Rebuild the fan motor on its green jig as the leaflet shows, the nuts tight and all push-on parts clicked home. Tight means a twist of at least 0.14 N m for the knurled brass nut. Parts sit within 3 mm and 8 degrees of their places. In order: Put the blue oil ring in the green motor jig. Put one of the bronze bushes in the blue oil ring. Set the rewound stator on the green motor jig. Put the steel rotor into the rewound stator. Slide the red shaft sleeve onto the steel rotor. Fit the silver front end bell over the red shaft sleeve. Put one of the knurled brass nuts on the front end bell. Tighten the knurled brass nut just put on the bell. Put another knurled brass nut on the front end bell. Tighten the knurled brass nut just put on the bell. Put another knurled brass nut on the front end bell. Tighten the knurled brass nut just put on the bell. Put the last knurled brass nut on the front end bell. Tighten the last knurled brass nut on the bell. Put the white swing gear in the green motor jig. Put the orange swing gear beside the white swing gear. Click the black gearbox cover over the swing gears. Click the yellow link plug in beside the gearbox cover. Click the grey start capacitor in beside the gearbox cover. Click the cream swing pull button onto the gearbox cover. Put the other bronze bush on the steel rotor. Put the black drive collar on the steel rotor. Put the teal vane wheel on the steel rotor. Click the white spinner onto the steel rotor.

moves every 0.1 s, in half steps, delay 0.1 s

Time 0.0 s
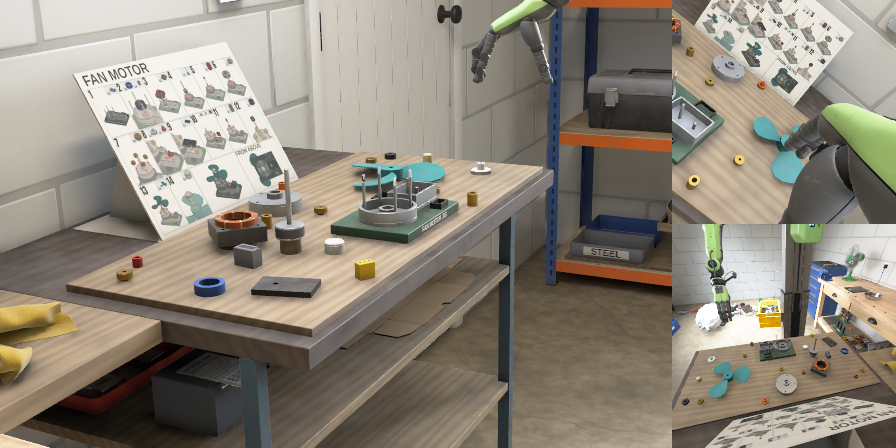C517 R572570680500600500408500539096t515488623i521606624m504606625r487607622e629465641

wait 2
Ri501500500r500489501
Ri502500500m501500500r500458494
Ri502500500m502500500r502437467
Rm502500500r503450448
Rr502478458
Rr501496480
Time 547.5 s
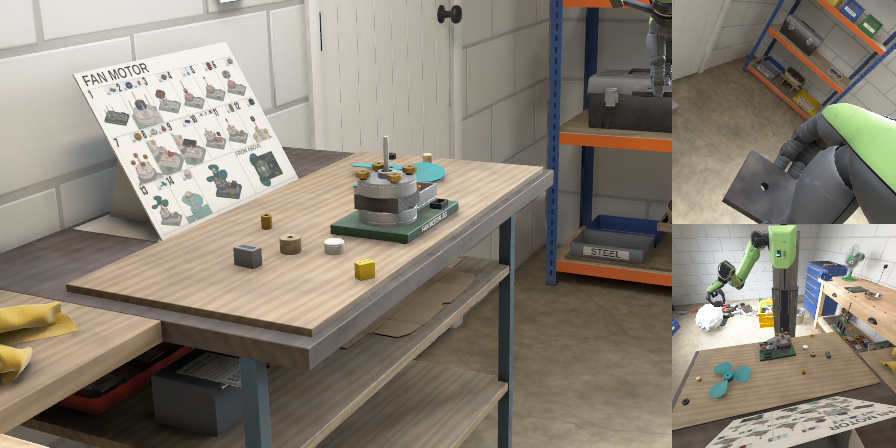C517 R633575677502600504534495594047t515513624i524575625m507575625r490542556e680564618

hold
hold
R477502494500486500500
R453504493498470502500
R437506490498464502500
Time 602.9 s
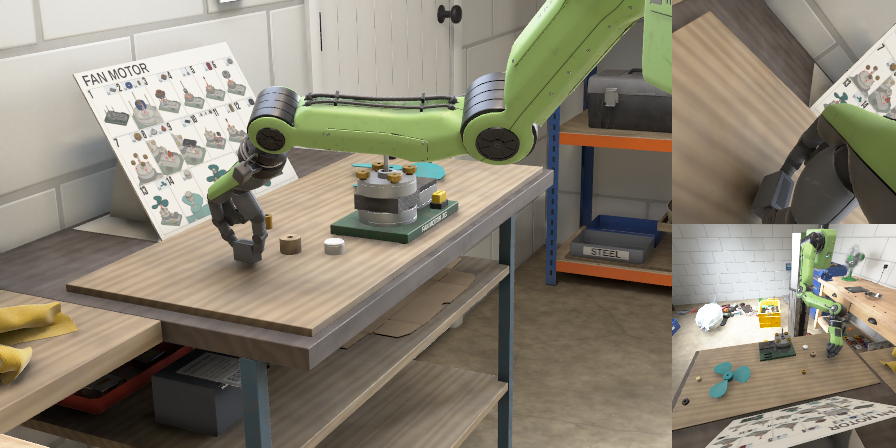C517 R464610598516597520422500562017t515524624i515570625m507544564r490542557e549563562

R541434508502530502500m500502499r500501499
R551446510502532502500
R553454512502534502500
R553460512502534502500
R551462510502534500500
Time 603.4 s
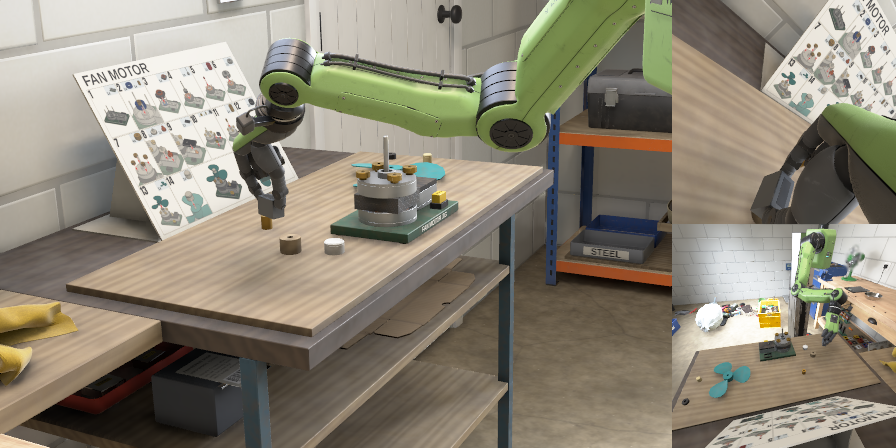C517 R475596600518597517439497580018t515524624i515570625m507545563r490543556e555561568

R549464510502534500500
R547464511502534500500
R545466511502534500500
R541468510502532500500
R535472507502528498500
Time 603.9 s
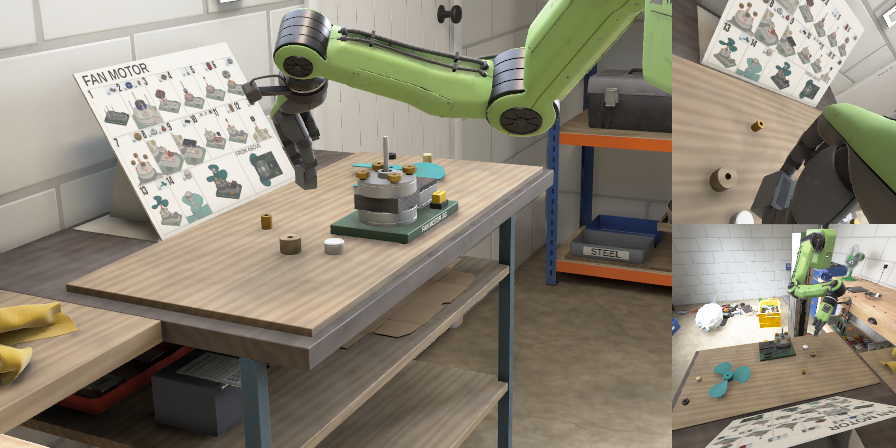C517 R488585603521597513470494595018t515524624i515570625m507545563r490543556e558557574

R527480506502520498500
R514490502502510500500
R504498501
hold
hold
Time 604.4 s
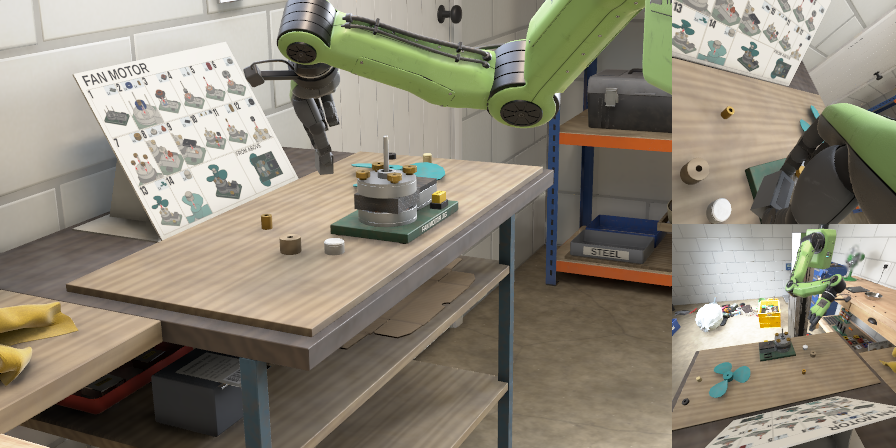C517 R493582604523597511481493598018t515524624i515570625m507545563r490543556e559556575

B500500498
B500500492
B500500483
B500500473
R502500500 B500500464
B500500456
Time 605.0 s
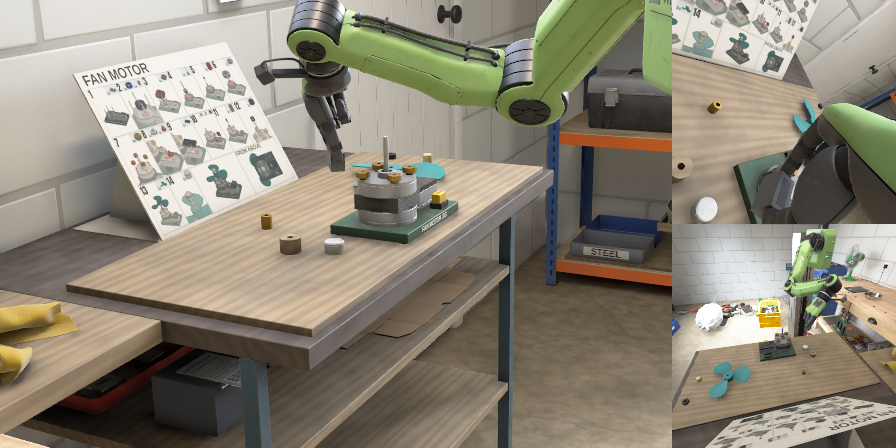C517 R501582610524597510487493599018t515524624i515570625m507545563r490543556e566556578

R502500500 B500500448
B500500441
R502500500500502500500 B500500434
B500500430
B500500425
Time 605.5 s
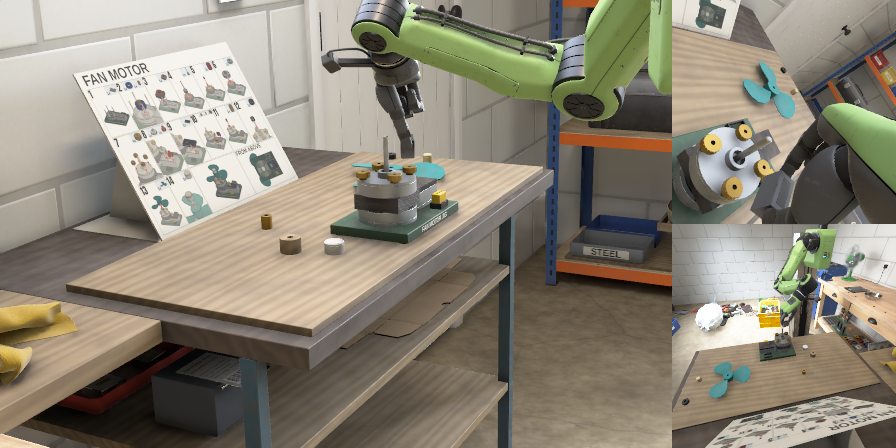C517 R532582628525597505509493599018t515524624i515570625m507545563r490543556e590556584

R500498500 B500500421
B500500418
B500500416
B500500415
B500500416
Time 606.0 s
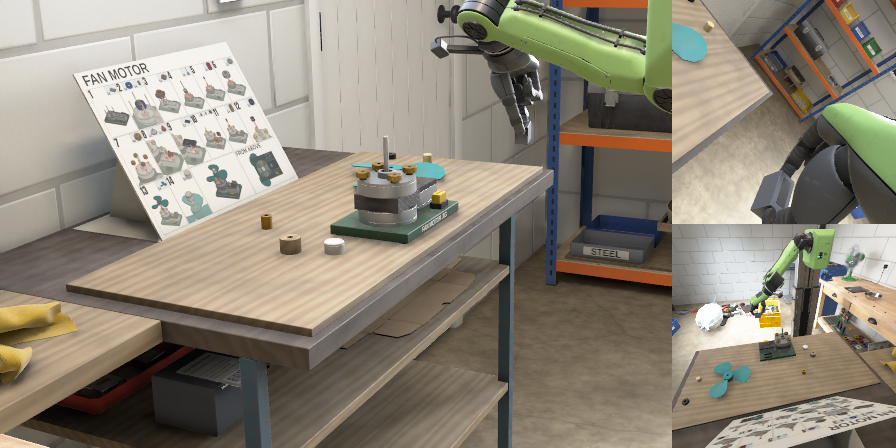C517 R580582643526597497538493592018t515524624i515570625m507545563r490543556e623556582

B500500417
B500500419
B500500423
B500500428
B500500432
